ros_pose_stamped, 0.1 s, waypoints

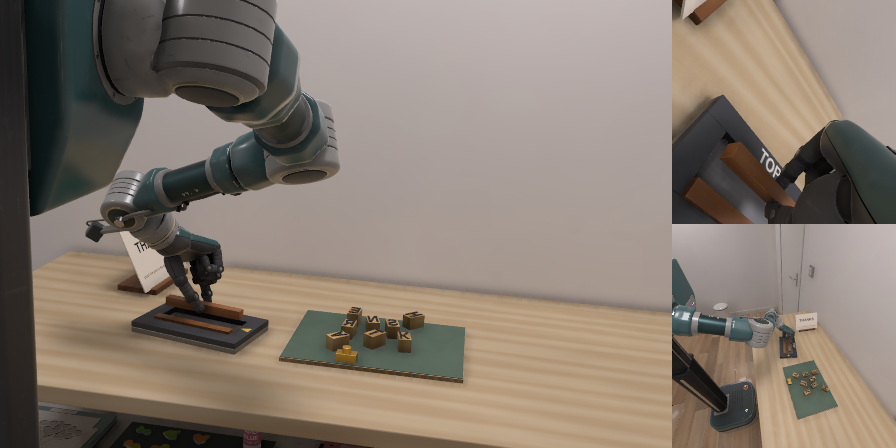R 560 18 898, -8 -40 -91, 98 -21 1, 3, tips 15 33 124, 16 58 125, 7 45 63, -10 42 56, -22 42 51. Base. Camera -622 -398 1363, 95 16 -25, 18 -98 5
pose: {position: {x: 0.5597, y: 0.0181, z: 0.8982}, orientation: {x: 0.763, y: 0.612, z: -0.159, w: 0.134}}
gripper: {position: 0.0032}
thumb: {thumb_x: 0.0150, thumb_y: 0.0332, thumb_z: 0.1240}
index: {index_x: 0.0158, index_y: 0.0578, index_z: 0.1255}
middle: {middle_x: 0.0068, middle_y: 0.0449, middle_z: 0.0629}
ring: {ring_x: -0.0104, ring_y: 0.0425, ring_z: 0.0558}
little: {little_x: -0.0219, little_y: 0.0417, little_z: 0.0509}
base: {forward: 0.0000, left: 0.0000, turn_left: 0.000}

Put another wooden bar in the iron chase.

pose: {position: {x: 0.5622, y: 0.0171, z: 0.8868}, orientation: {x: 0.760, y: 0.609, z: -0.171, w: 0.148}}
gripper: {position: 0.0004}
thumb: {thumb_x: 0.0162, thumb_y: 0.0477, thumb_z: 0.1191}
index: {index_x: 0.0176, index_y: 0.0443, index_z: 0.1201}
middle: {middle_x: 0.0067, middle_y: 0.0448, middle_z: 0.0627}
ring: {ring_x: -0.0106, ring_y: 0.0427, ring_z: 0.0555}
little: {little_x: -0.0214, little_y: 0.0411, little_z: 0.0510}
base: {forward: 0.0001, left: 0.0002, turn_left: 0.000}
